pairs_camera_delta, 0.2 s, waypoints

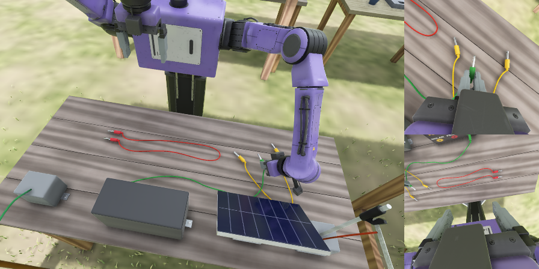R -158 -224 591, -6 59 80, -99 -15 3, 94. L 244 114 815, -23 9 97, 94 -23 24, 12. Base. Camera 772, 6 -59 -80

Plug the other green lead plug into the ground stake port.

R: position x=+0 y=+0 z=+0 | L: position x=-30 y=-4 z=-4 rotation rx=+1.1 ry=-7.1 rz=-9.0 grip=-12 | base forward=+0 left=+0 turn_left=+0.0
